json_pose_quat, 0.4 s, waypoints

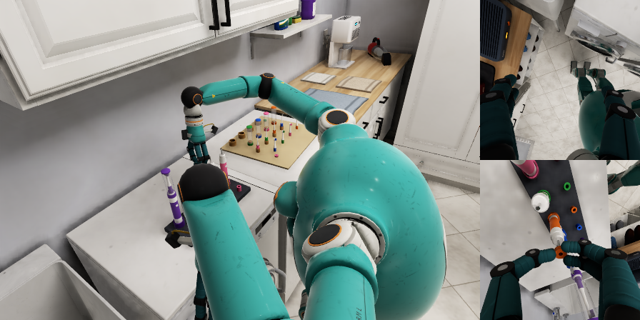R 498 -163 200, 1 20 -98, -75 65 12, 8, tips 0 -14 130, 12 10 130, -12 12 131. L 246 312 277, 0 1 -100, 0 -100 -1, 126, tips 0 75 145, 12 -74 147, -12 -74 147. Base. Camera 94 605 772, 25 -79 -55, -96 -26 -7
{"right": {"position": [0.498, -0.163, 0.200], "rotation": [0.044, -0.409, 0.907, 0.088], "gripper": 0.008, "thumb": [0.000, -0.014, 0.130], "index": [0.012, 0.010, 0.130], "middle": [-0.012, 0.012, 0.131]}, "left": {"position": [0.246, 0.312, 0.277], "rotation": [0.005, -1.000, -0.001, 0.000], "gripper": 0.126, "thumb": [0.000, 0.075, 0.145], "index": [0.012, -0.074, 0.147], "middle": [-0.012, -0.074, 0.147]}, "base": [0.000, 0.000, 0.000]}

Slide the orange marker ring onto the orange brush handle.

{"right": {"position": [0.498, -0.163, 0.182], "gripper": 0.000, "thumb": [0.000, -0.012, 0.129], "index": [0.012, 0.009, 0.129], "middle": [-0.012, 0.008, 0.128]}, "left": {"position": [0.245, 0.312, 0.277]}}
